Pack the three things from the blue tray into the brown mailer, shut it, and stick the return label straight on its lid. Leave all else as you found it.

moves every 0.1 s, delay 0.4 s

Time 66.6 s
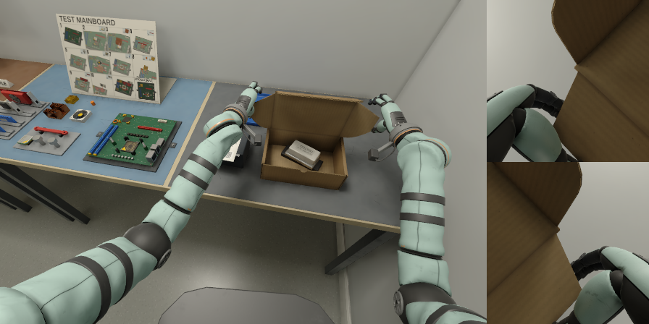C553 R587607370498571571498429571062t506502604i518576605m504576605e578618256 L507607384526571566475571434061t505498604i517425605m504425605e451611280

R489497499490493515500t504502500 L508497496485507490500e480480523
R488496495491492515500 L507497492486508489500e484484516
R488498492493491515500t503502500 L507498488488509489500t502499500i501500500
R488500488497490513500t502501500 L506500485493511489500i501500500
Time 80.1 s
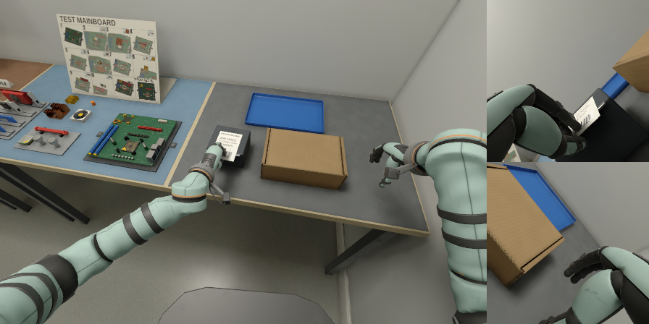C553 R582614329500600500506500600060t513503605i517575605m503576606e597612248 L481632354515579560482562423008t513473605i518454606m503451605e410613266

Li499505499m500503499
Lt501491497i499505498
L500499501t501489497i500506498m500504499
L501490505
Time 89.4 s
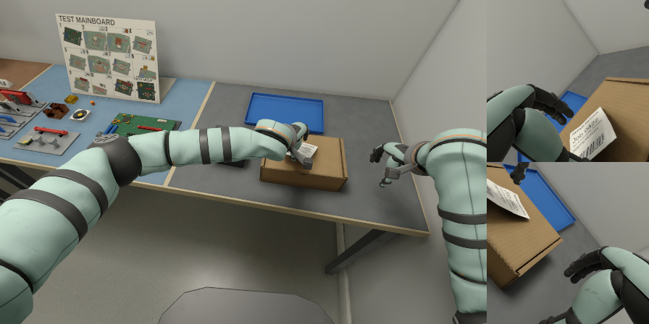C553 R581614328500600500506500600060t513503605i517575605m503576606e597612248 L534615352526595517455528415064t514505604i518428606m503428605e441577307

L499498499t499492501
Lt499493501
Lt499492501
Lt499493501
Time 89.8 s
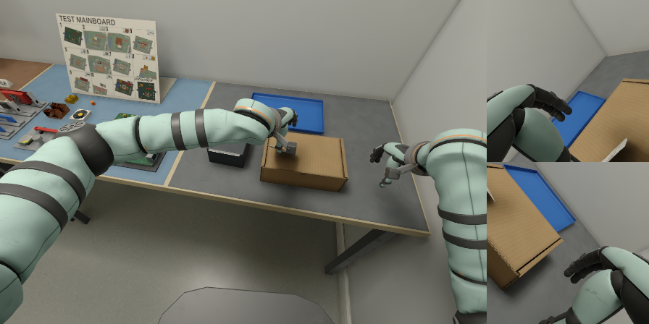C553 R582614328500600500506500600060t513503605i517575605m503576606e597612248 L526606352526595517455528415075t515512602i518424606m503424605e431572309

Lt499493501
Lt499495500
Lt499496500
hold
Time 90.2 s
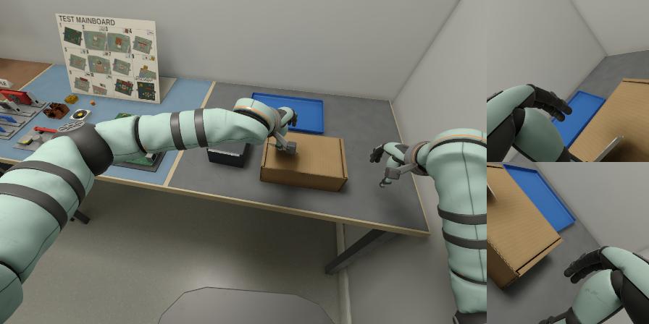C553 R581614328500600500506500600060t513503605i517575605m503576606e597612248 L526606352525595517455527415066t513502603i518424606m503424605e431571309

hold
Lt500500501
Lt500498501i500499500m500501500
L498499498502500499500i500504500m500505500
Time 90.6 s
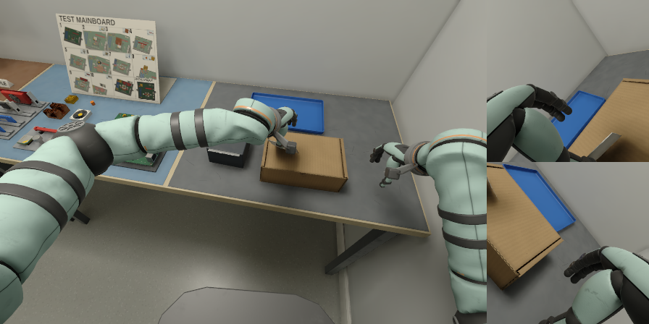C553 R581614328500600500506500600060t513503605i517575605m503576606e597612248 L526606352525595517455527415059t512496604i518424606m503424605e431571309

L497498496505499498500t501499500i500504500
L496498495507498498500t500501500m500505500
L497498495508498498500i500504500m500505500
L497498494508498497500t500501500i500504500m500505500e496509496
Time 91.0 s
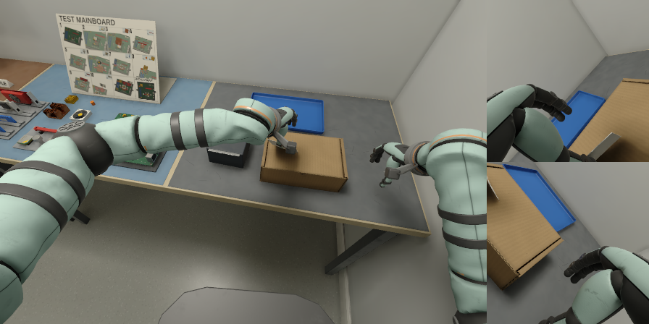C553 R581614328500600500506500600060t513503605i517575605m503576606e597612248 L526606352526595518455528415058t512495605i518424606m503424605e431571309

L497498494508498497500i500504500m500505500
L497499495508499497500i500504500m500505500
L497499495508499497500i500505500m500505500
L496500495507498497500i500505500m500505500
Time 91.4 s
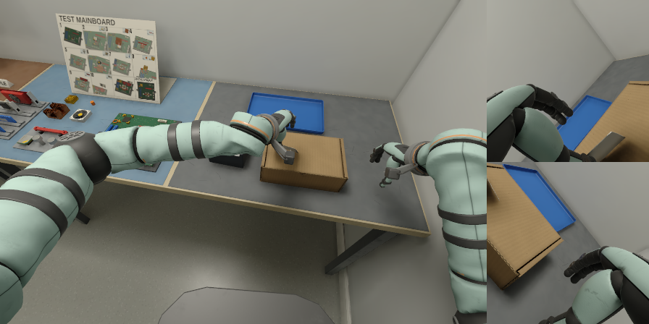C553 R581614328500600500506500600060t513503605i517575605m503576606e597612248 L525606351528592528458538417052t512495605i518429606m503431605e429575307

L497500494507498497500i500505500m500505500
L498500495508498497500i500506500m500505500
L498500495508498497500i500506500m500505500
L497500495506499498500i500506500m500505500
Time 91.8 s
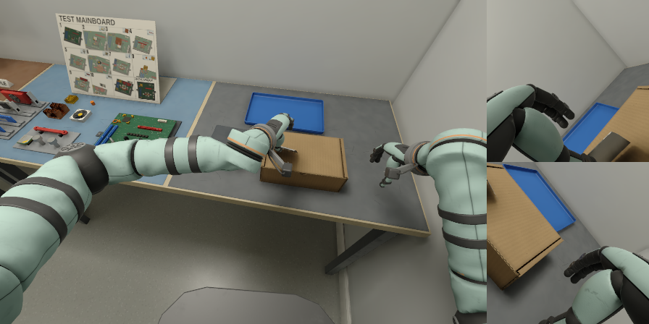C553 R581614328500600500506500600060t513503605i517575605m503576606e597612248 L524605349531586539462549422047t513495605i518434606m503437605e427580305

L497500495504500499500i500506500m500505500
L498501496i500506500m500505500
L498501497i500506500m500505500
L498501497i500507500m500505500
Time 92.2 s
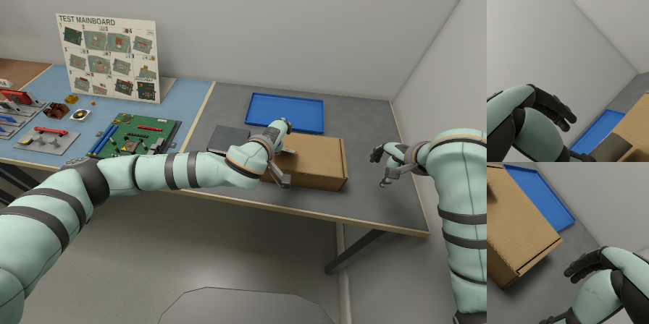C553 R581614328500600500506500600060t513503605i517575605m503576606e597612248 L523606348533580550467559427041t513495605i518441606m503443605e426586302

L498501496i500507500m500505500
L498501496i500507500m500505500
L498500496i500507499m500506500
L499500497m500506500
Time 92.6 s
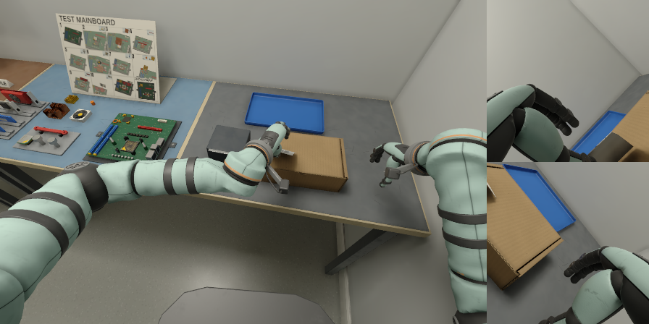C553 R581614328500600500506500600060t513503605i517575605m503576606e597612248 L523607347534579551467561428034t513495605i518448606m503449605e425588301

Lt500493500i500504498m500501499
Lt501483498i499508496m500502497
Lt502473496i499513493m501504496
Lt502472493i499514492m501506496
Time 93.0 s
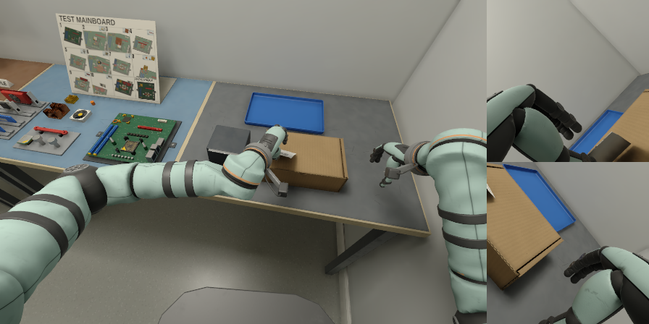C553 R581614328500600500506500600060t513503605i517575605m503576606e597612248 L522608345534579551467561428027t513495605i518456606m503455606e425589300

Lt501481495
Ri500498501 Lt502482494i498513493m500509498
R497499504501497501500t500505500i500492501m500494500 L504496502500497499500m500509499e509499502
R494499511502493504500t500511500i500487500m500489500 L512494506498493499500t502481493m500509498e522501503
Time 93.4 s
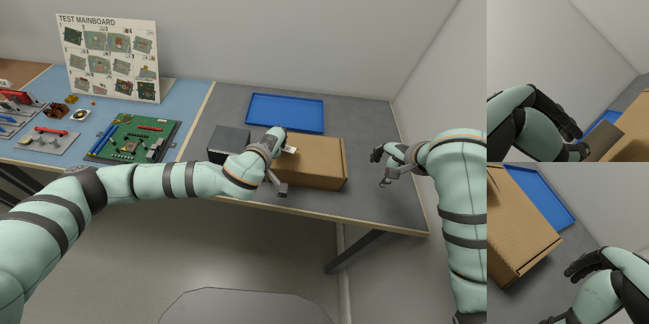C553 R581614328500600500506500600060t513503605i517575605m503576606e597612248 L522608345534579551467561428001t514477603i516467601m504459602e425589300

R492500516503489507500t500511500i501490500m500488500 L520493510496490499500t503478492i498513492e535504502
R491501519504486509500t500510500i501490500m500488500 L527492513495487499500t503476490i498512492e546504501
R491501520505486510500t500510500i500495500m500494500 L530493514495485499500e552502498
R490501520505486509500t500508500i500494500m500494500 L530497514495485499500t503476490
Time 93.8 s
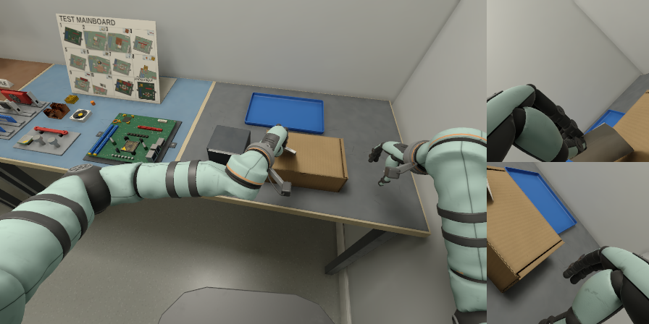C553 R581614330498600501503500600055t513505605i517571606m503573606e597612248 L524607347533579552470561427000t513475603i517468601m504465603e427589300

R489500520505486509500t500503500m500495500 L525498512496487499500
R489500520505486510500m500498499 L519498509497490499500
R489500521505486509500t500507499i500495499m500497499 L511498506498493500500
R489501521505485509500t500502500i500500499m500499500 L504498502
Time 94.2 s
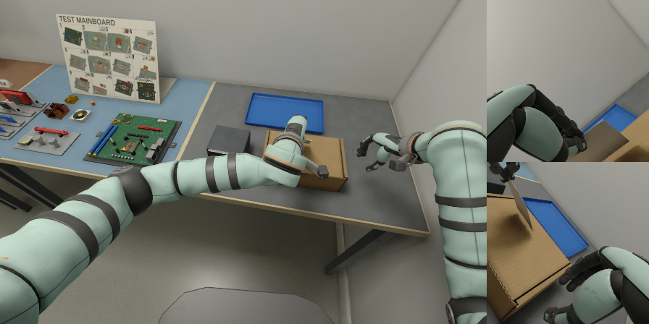C553 R576615339484599504483493598030t513518605i518560606m503561606e596612252 L536605353524583551486555418000t513475603i517468601m504466603e445591300

R489501521505485509500i500501500
R489501521505486509500
R489501521505486509500
R490500521504486509500
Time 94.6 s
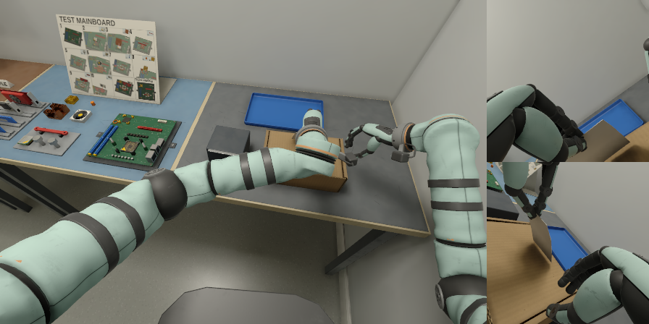C553 R571616349469595505464483592021t513522605i518555605m503557605e593610259 L543606357517585550498551414000t513475603i517468601m504466603e461589298

R490500521504486509500
R489501521505486509500
R490501518505488507500
R492501514503490505500
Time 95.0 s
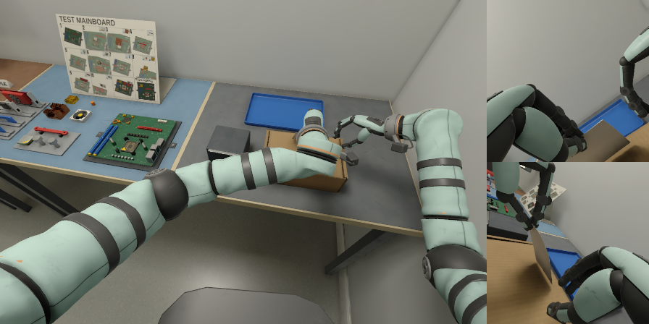C553 R566618358455589503447471580022t513522605i518557605m503557606e590605269 L543606357517585550498551414000t513475603i517468601m504466603e462589298

R494500508502494504500
R497498502
hold
R500498498500500499500
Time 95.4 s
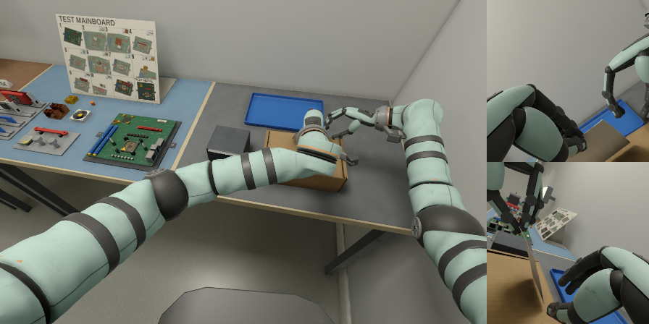C553 R562618367443582498437459566022t513522605i518557606m503557606e585595283 L543606356517585550498551414000t513475603i517468601m504466603e462589297

Lm501506496
hold
L499499503500503501500
L501500509501506503500
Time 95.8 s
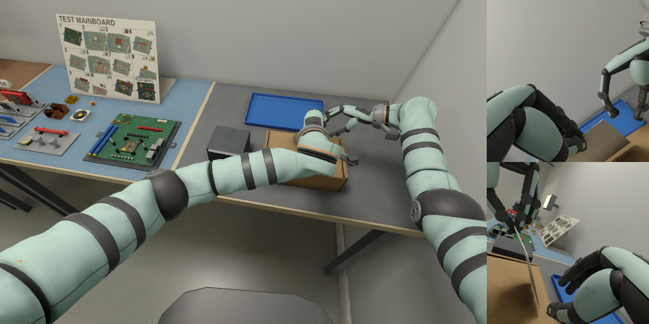C553 R561619369441581497436456563022t513522605i518557606m503557606e583589288 L543606356517585550498551414000t513475603i517468601m504466603e462589297

L501501509501506503500
L500504504
L498507495
L496512486e496507497
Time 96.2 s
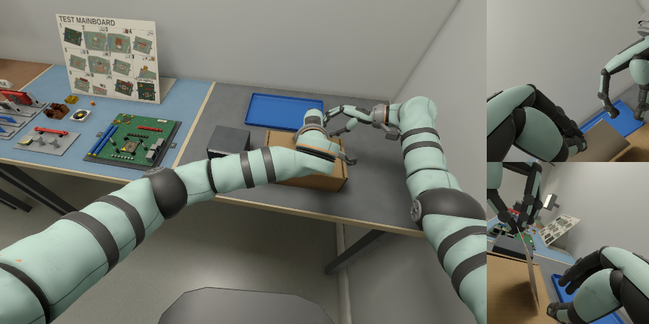C553 R561619369442581497436456563022t513522605i518557606m503557606e583589288 L543606358517585550494551414000t513475603i517468601m504466603e461588298

L496517482
L496521484
L497522487
L497522491
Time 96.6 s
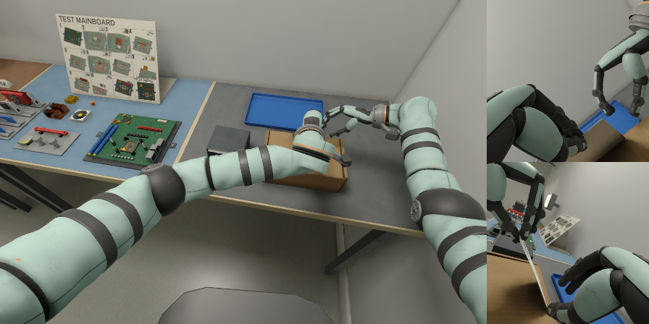C553 R561619369442581497436456563022t513522605i518557606m503557606e583589288 L543609358518585550490552415000t513475603i517468601m504466603e460587299

L498516494m501507495
hold
hold
R496498499 L499499499
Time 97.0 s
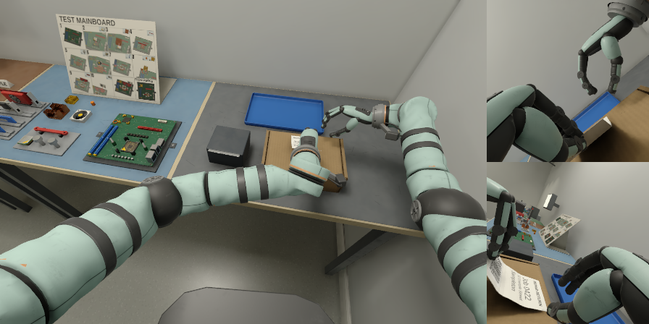C553 R561619369442581497436456563022t513522605i518557606m503557606e584589288 L542619352518585550490552415000t513475603i517468601m504466603e458593296

R482502501 L498501499
R468507503 L497503499
R462511504 L497502499
R463512504
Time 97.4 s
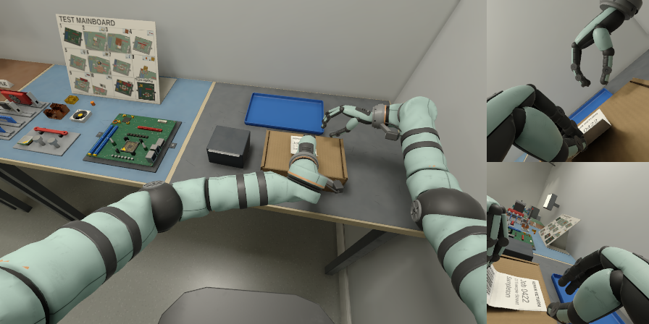C553 R561619369442581497436456563022t513522605i518557606m503557606e584589288 L542622351518585550490552415000t514475603i517468601m504466602e458595294

R475514502
R488514500
R496508499
R498503496
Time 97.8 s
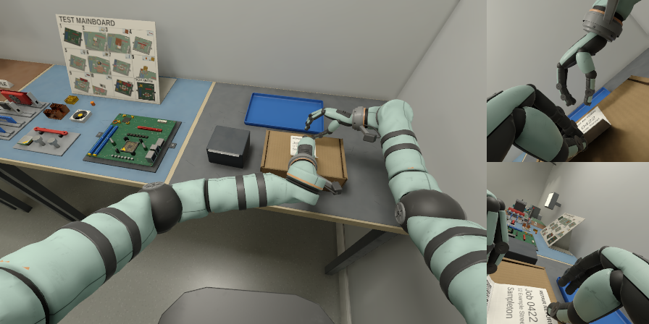C553 R548623371441581496436456563022t513522605i518557606m503557606e578591289 L542624351518585550490552415000t514475603i517468601m504466602e458595294

R496502489t497496501
R495502482t498494501
R495501477t498492501
R495501477t499490502 Lt501482494i498510494m501505496
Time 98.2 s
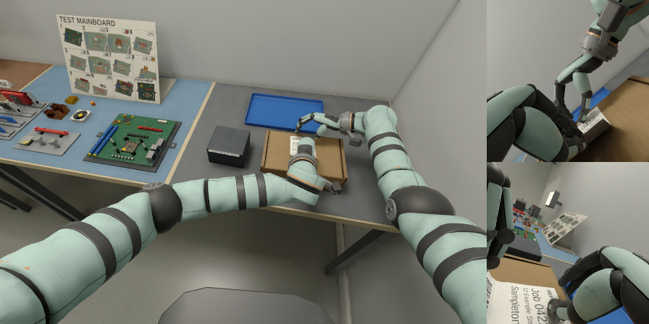C553 R544628372441581497436456563018t515526604i518557606m503557606e574591291 L542624352518585550490552415000t514475603i517468601m504466602e458595295

R497500484t499489502 Lt500494498i499503498m500502499
R498501493t499488502 Lt500501500i500499500m500499500
Rt499488502 Lt500501500m500499500
R499501498t499487502 Lt500501500i499498501m500498500
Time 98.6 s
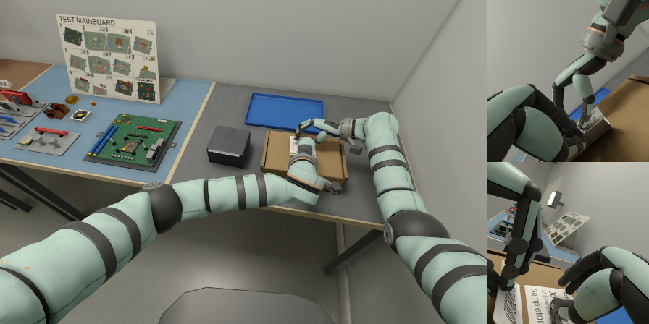C553 R542628365442581497436456563017t513528603i518557606m503557606e575600283 L542624351518585550490552415000t514475603i517468601m504467602e458595294

Lt500502500i500498501m500497500
Rt499486502 Lt500505500i500492501m500492501
Lt499510500i501481502m500483502
Rt500485502 Lt498510500m500486501
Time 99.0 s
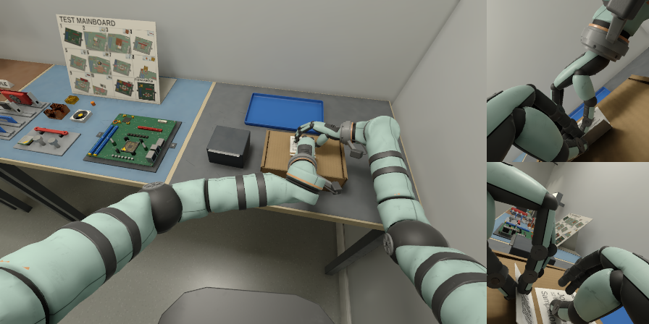C553 R542628363442581497436456563018t512526604i518557606m503557606e575603280 L542624352518585550490552415000t514477604i517466602m504465602e458595294

L499498499t498508501i501486502m499487502
Rt500484502 Li500493501
Rt499484501 Lt498503500m500495501
Rt499484501 L499498498t498501500
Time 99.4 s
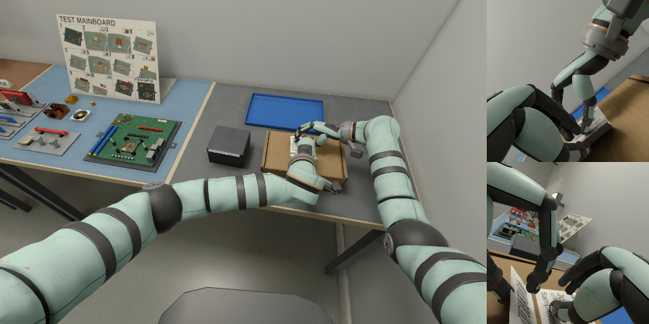C553 R542628363441581497436456563019t512525604i518557606m503557606e575603280 L542624352518585550490552415016t514483604i517455604m504454604e458595294

Rt499483501 L498499495t498500500m500499500
L497499490t498499500e497501500
L497499487t500496500
Rt498484501 L497498486t501494500
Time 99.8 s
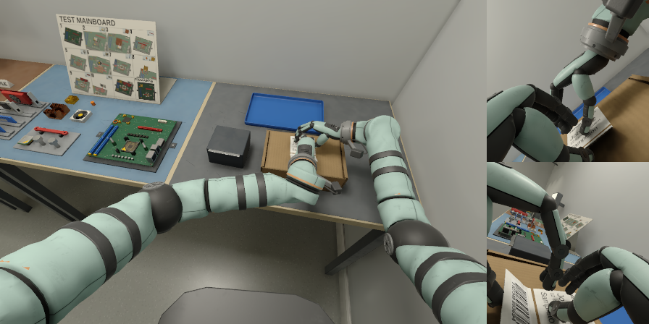C553 R542627363441581497436456563020t513524604i518557606m503557606e575603280 L542624352518585550490552415031t513488604i518445605m504445605e458595294

Rt498484501 L495495483t501494500
L493493483t501494500
L495494489t500495500
L498497496t500496500
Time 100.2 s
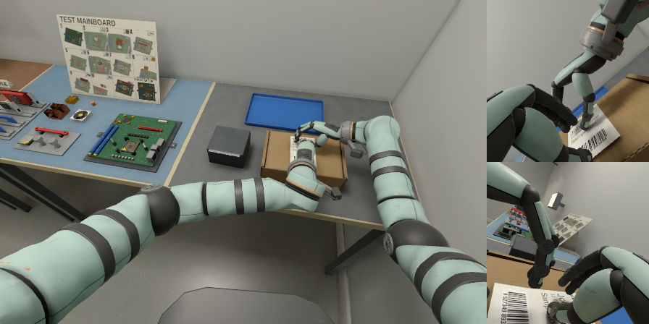C553 R542628363441581497436456563022t513522604i518557606m503557606e575603280 L541624348518585550490552415029t512486604i518444605m503444605e457597294

hold
Rt497484502
hold
hold
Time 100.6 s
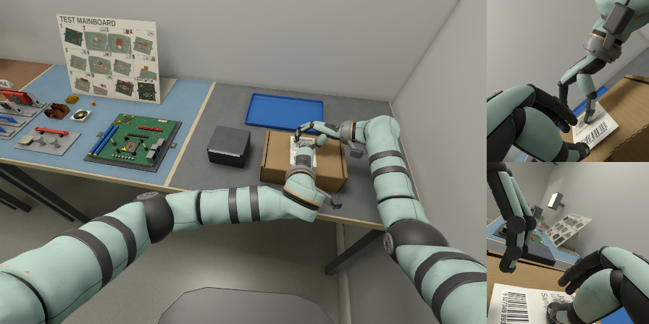C553 R542627363441581497436456563022t513522604i518557606m503557606e575603280 L539622342518585550490552415023t513480604i518444605m503444605e454600292

hold
L500499500
Rt496484500
L500499499
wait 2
R500504492 L482487496t500506500i500493500m500494500e482502504
R499504486 L463476493t500511500i500488500m500488500e465504504
R497504480t497483501 L453474494t500516500i500483500m500485500e458504501
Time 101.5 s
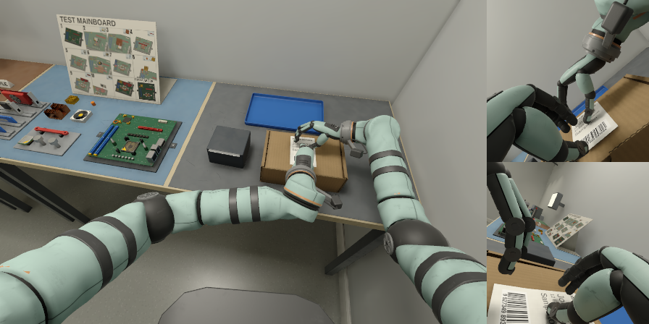C553 R542627363441581497436456563022t513522605i518557606m503557606e575603280 L539622342518585550490552415021t513478604i518444605m503444605e455600292

R496503477t498482501e497515481 L450475497t500515500i500485500m500485500e455501500
R497504476 L448476499m500490500e454498499
R498504479t500483501 L449477500e455495498
R499504487 L457481500e461494497
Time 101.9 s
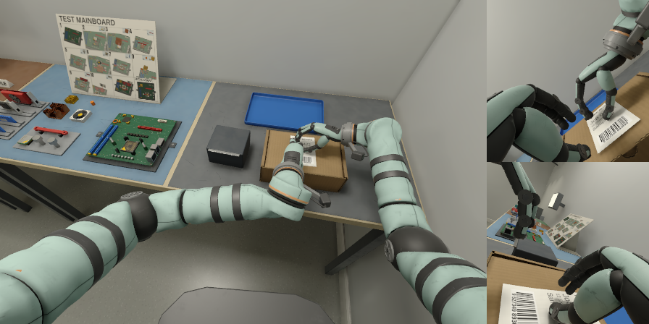C553 R541627360442581497436456563021t511523604i518557606m503557606e576605277 L529616340518585550490552415036t513485605i518436605m503436605e447601292

R500502494t501480501i500504500m500504500 L467485500e470493497
R502493495t502474500i500509500m500510500 L481491500
R506482494t502467497i500514500m500514500
R517474493t501469494i500516500m500516500
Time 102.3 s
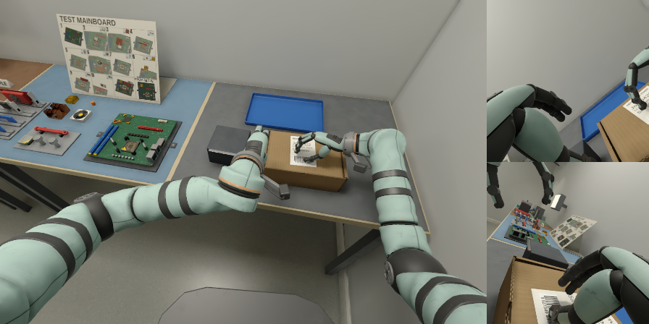C553 R541627352442581497436456563023t510521604i518557606m503557606e576612269 L508606340518585550490552415060t512497605i518424605m503424605e427600292

R528470493t500494499
R532469492t500509502
R531471492t500514503
R525476494t500511502
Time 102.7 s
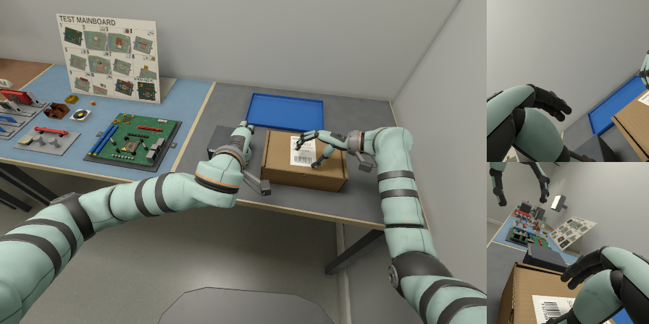C553 R543622350442581497436457563060t513495604i518568606m503568606e578612268 L501603339518585550490552415061t512498605i518424605m503424605e419599290

R518481495
R509489497t500503500
hold
hold
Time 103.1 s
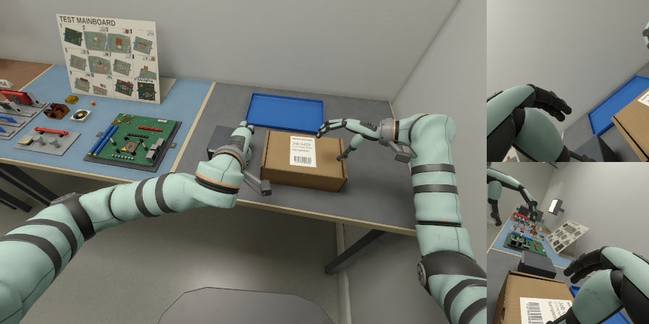C553 R556610347442581497436456563065t513498604i518576606m503576606e588608267 L501603340518585550490552415061t512498605i518424605m503424605e419599290

hold
hold
hold
hold
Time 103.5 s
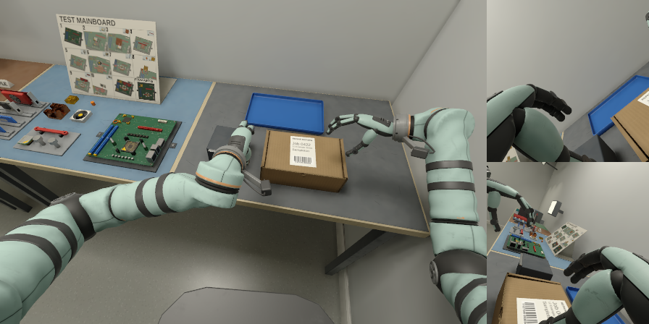C553 R560607346442581497436456563061t513502605i518576606m503576606e592606267 L501603340518585550490552415061t512498605i518424605m503424605e419599290

hold
hold
hold
hold
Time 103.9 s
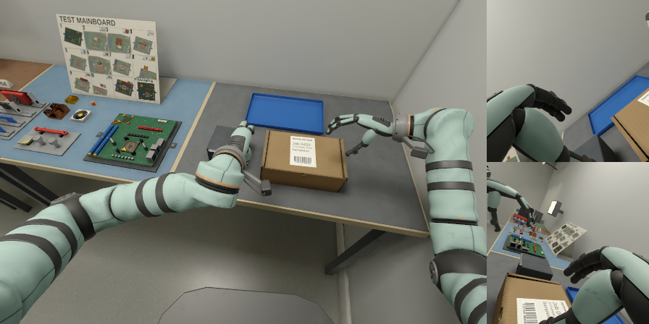C553 R560607346442581497436456563061t513503605i518576606m503576606e592606267 L501603340518585550490552415061t512498605i518424605m503424605e419599290

hold
hold
hold
hold
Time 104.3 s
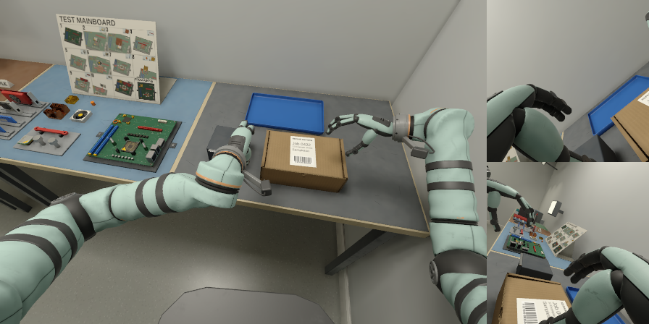C553 R560607346442581497436456563061t513503605i518576606m503576606e592606267 L501603340518585550490552415061t512498605i518424605m503424605e419599290

done
